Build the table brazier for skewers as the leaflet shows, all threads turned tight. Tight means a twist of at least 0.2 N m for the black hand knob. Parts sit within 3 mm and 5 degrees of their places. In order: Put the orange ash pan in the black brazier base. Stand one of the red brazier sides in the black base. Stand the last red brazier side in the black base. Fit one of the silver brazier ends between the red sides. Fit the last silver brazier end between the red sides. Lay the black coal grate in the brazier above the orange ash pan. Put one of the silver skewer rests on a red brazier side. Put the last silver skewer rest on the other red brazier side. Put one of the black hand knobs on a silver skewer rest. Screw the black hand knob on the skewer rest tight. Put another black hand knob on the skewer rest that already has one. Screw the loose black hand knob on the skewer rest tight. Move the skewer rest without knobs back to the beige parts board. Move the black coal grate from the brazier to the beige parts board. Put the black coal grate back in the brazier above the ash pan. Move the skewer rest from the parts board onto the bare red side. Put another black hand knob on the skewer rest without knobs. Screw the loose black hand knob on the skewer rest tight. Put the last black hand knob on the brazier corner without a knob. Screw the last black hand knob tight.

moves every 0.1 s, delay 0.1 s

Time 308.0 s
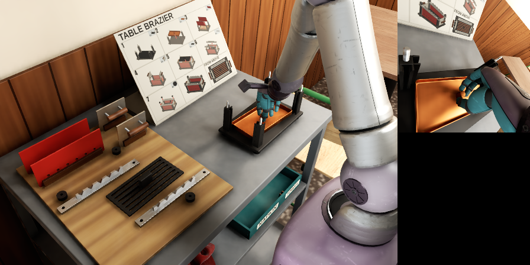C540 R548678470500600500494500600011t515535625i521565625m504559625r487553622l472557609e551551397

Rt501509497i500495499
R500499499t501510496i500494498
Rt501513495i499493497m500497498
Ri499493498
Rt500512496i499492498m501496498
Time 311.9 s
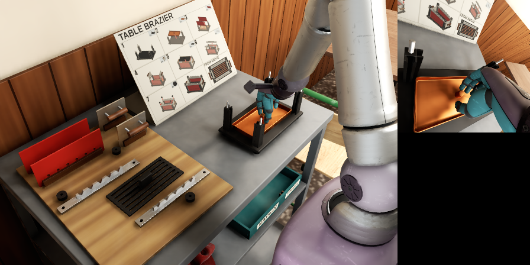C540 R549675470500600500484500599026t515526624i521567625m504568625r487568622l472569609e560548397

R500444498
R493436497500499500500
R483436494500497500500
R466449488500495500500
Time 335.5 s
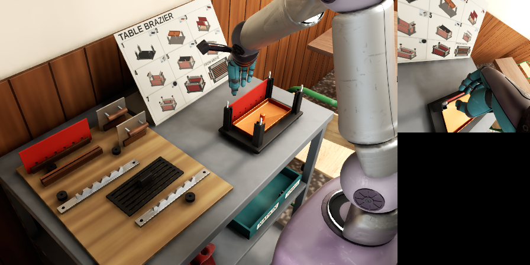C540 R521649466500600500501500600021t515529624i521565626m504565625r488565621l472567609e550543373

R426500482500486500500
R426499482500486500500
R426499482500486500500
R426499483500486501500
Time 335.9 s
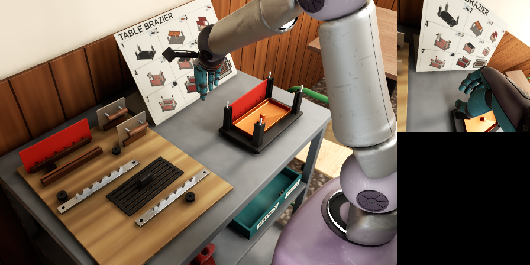C540 R495649459501600500484500599021t515529624i521565626m504565626r488565621l472567609e542546372

R426500483499486501500
R426500483499486501500
R426500483499485500500
R426499483500485500500
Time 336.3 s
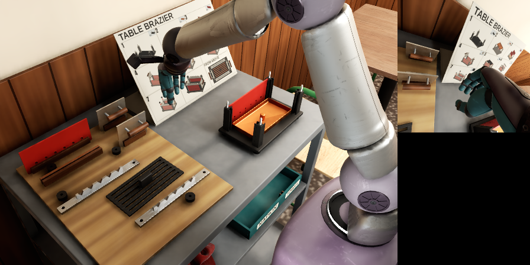C540 R473649454501600499470501595021t515529624i521565626m504565626r488565621l472567609e535550374

R426499483500485500500
R427499483500486501500
R427499483500486501500
R427499483500486501500
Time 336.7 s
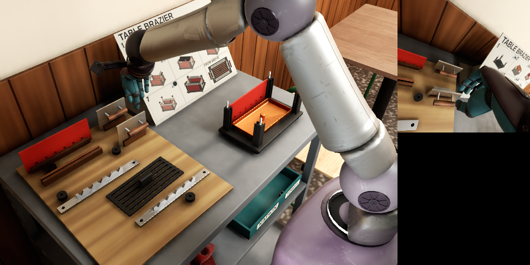C540 R450649449502600499456501590021t515529624i521565626m504565626r488565621l472567609e526556377

R427500483500486501500
R427501483500486501500
R427503483500486500500
R428506483500486500500
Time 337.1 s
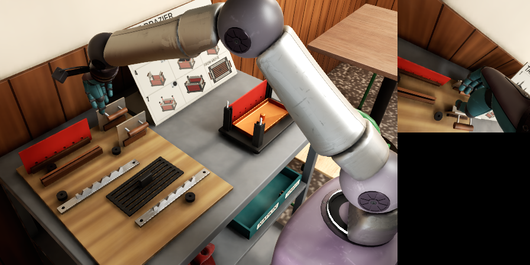C540 R427650443502600499443502582021t515529624i521565626m504565626r488565621l472567609e517566381

R430511484499487500500
R435516485499488501500
R449521489499490501500
R466523492500493501500
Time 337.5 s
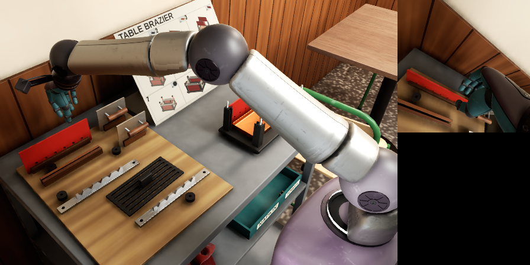C540 R408653438503600499433503575021t515529624i521565626m504565626r488565621l472567609e508578384

R482518495
hold
R498503499
hold
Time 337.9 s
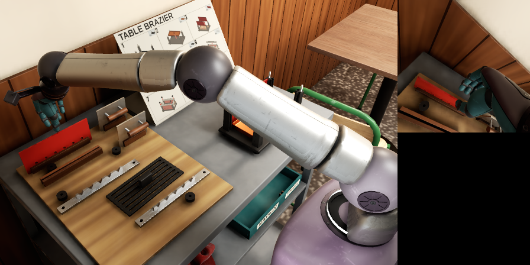C540 R401659437502600499430502571021t515529624i521565626m504565626r488565621l472567609e503589386

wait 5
R502498500
hold
hold
R503498497501499501500
R504498494501499502500
hold
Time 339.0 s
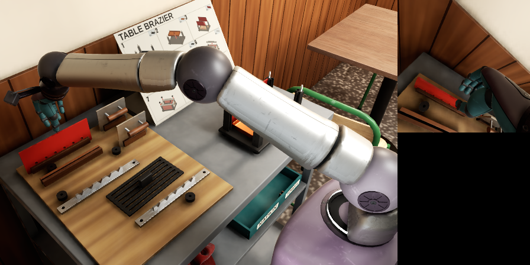C540 R401659437502600499430502571021t515529624i521565626m504565626r488565621l472567609e503588385

R503498496501499502500
hold
hold
hold
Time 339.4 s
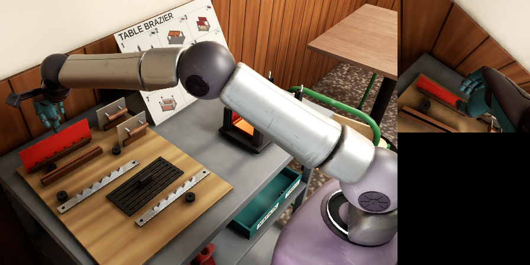C540 R402658435500600500429500570021t515529624i521565626m504565626r488565621l472567609e504586384

hold
R501505499
R501511499
R501519498
R501522499
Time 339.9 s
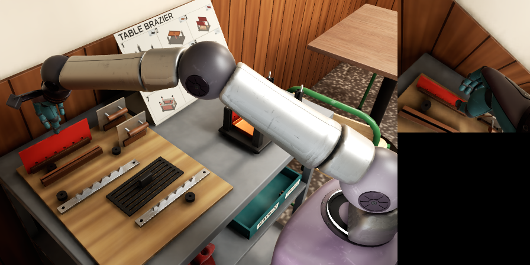C540 R402660435500600500429500570021t515529624i521565626m504565626r488565621l472567609e503587384

R501522499
R501519500
R501512500
hold
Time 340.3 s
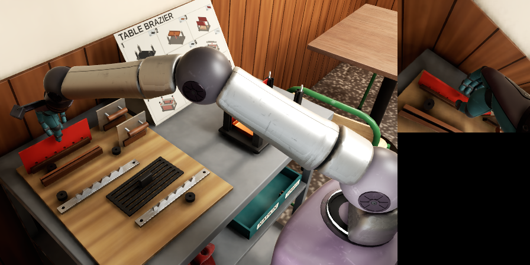C540 R401667435500600500429500570021t515529624i521565626m504565626r488565621l472567609e502589384

hold
hold
hold
Rt501514499i500492499m500493501r499493501
hold
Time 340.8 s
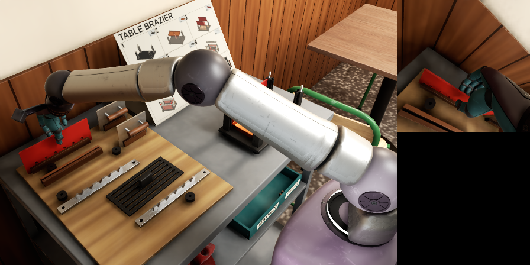C540 R401668435500600500429500570021t515529624i521565626m504565626r488565621l472567609e502589384

Rt501512499i500491499m500492500r500493500
Ri499491498m500494499r501494499
Rt500504500i499491498
Rt500506498i499489496m500495498
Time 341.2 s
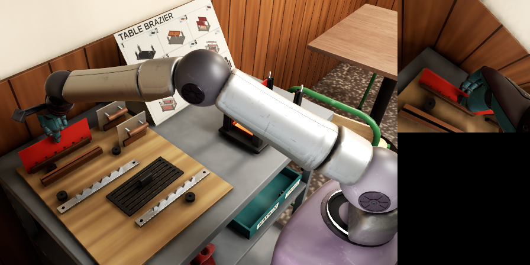C540 R401668435500600500429500570001t516541624i521556625m504557626r487557622l472567609e502589384

Rt501510496i499488495m501494497r500498500
Rt501513495i499486494m501493497r500498500
Rt501515494r500499500
Rt501519492i500487494
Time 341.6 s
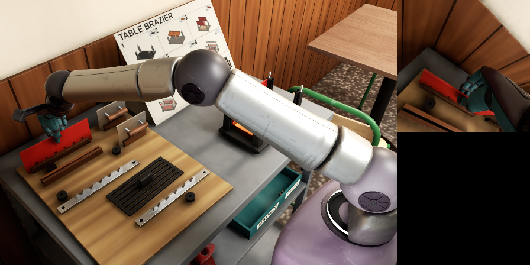C540 R401668435500600500429500570000t516539624i520553624m504554625r487554622l472567609e502590384

R502499499
hold
hold
hold
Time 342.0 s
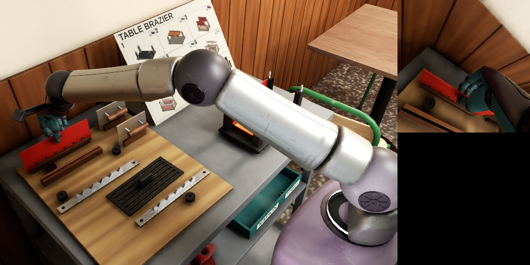C540 R401668435500600500429499570000t516539624i524553624m505554625r487555622l472567609e502589384

R502488500
R502477500
R502460500
R504448500
R510438501
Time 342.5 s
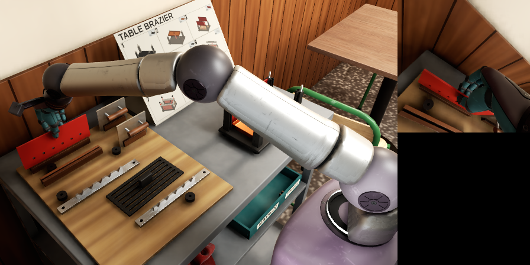C540 R402662435500600500429500570000t516539624i524552624m505554625r487555622l472567609e503587384

R518433503
R533436505e531455502
R548445507e541447501
R562462509e548444500
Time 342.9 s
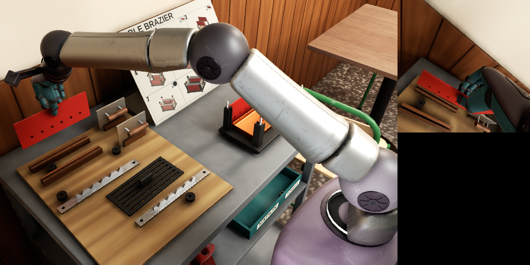C540 R409641436500600501429499570000t516539624i524552624m505554625r487555622l472567609e512573384

R570476510e551447497
R575488510e552453496
R577494510499499500500e552458495
R578497510e552463495
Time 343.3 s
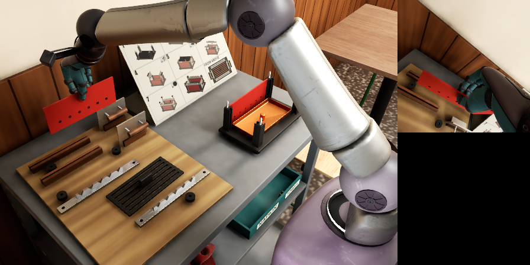C540 R430635440499600500429499570000t516539624i524552624m505554625r487555622l472567609e528557383

R579498511e551468495
R579499511500499499500e551472495
R579499511
R578499511
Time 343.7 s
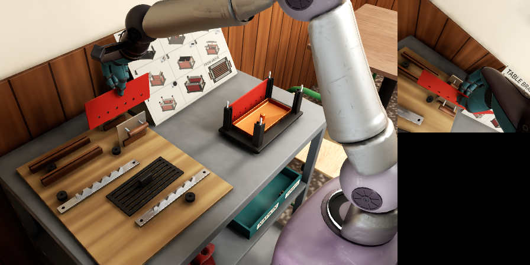C540 R454635444500600500428500569000t516539624i524552624m505554625r487555622l472567609e544548382

R578499511
R578499511
R578499511
R578499511500499500500
